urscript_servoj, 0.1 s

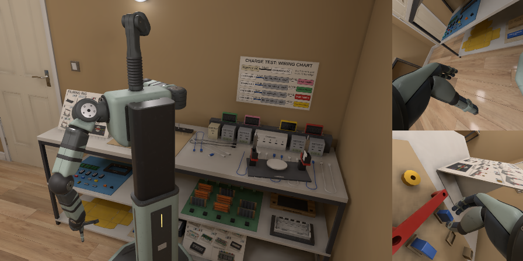R joints 94 -4 -8 52 -15 -1 -31, 688 -162 837, 19 -24 -95, 79 62 0, 26, tips 12 20 104, 20 59 106, 5 59 105, -8 34 55. L joints 154 146 -44 65 -26 -1 -131, 167 304 527, 1 -2 -100, -100 0 -1, 81, tips 13 10 103, 18 -89 104, 3 -90 105, -11 -90 102. Torso joints 783. Base. Camera -1066 455 1620, 75 -52 -40, -56 -83 3
servoj([1.6370, -0.0784, -0.1462, 0.9017, -0.2537, -0.0139, -0.5437]) # right
rq_move(173) # right
set_thumb([0.012, 0.020, 0.104]) # right
set_index([0.020, 0.059, 0.106]) # right
set_middle([0.005, 0.059, 0.105]) # right
set_ring([-0.008, 0.034, 0.055]) # right
servoj([2.6937, 2.5505, -0.7733, 1.1282, -0.4523, -0.0244, -2.2824]) # left
rq_move(0) # left
set_thumb([0.013, 0.010, 0.103]) # left
set_index([0.018, -0.089, 0.104]) # left
set_middle([0.003, -0.090, 0.105]) # left
set_ring([-0.011, -0.090, 0.102]) # left
set_torso([0.783])
set_base([0.000, 0.000, 0.0000])

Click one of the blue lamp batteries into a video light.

servoj([1.5975, -0.0771, -0.1455, 0.8609, -0.2439, -0.0146, -0.5424]) # right
rq_move(172) # right
servoj([2.6938, 2.5508, -0.7733, 1.1273, -0.4525, -0.0254, -2.2822]) # left
